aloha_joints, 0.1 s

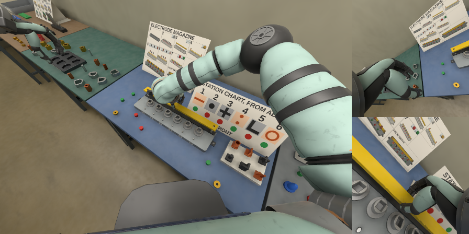R joints 106 24 -113 88 100 -90 159, 522 -58 89, -1 -1 -100, 75 -67 0, 28, tips 13 18 104, 17 59 106, 4 59 105. L joints 89 85 -66 91 114 -76 39, 563 350 340, 0 0 -100, -98 21 0, 41, tips 12 -12 105, 18 -66 105, 3 -66 106. Torso joints 275. Base. Head -6 50. Camera 119 -5 571, 57 -7 -82, -10 -99 1
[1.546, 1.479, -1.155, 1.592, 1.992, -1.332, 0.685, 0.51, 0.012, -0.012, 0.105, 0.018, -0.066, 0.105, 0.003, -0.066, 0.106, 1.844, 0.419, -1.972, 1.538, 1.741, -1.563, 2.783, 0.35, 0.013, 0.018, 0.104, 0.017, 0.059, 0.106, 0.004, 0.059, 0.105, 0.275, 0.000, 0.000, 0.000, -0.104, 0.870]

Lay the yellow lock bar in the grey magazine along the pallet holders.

[1.546, 1.481, -1.155, 1.595, 1.993, -1.332, 0.686, 0.52, 0.013, -0.012, 0.105, 0.018, -0.066, 0.105, 0.003, -0.066, 0.105, 1.812, 0.402, -1.981, 1.518, 1.702, -1.544, 2.791, 0.17, 0.014, 0.044, 0.096, 0.017, 0.040, 0.100, 0.003, 0.050, 0.102, 0.275, 0.000, 0.000, 0.001, -0.104, 0.870]
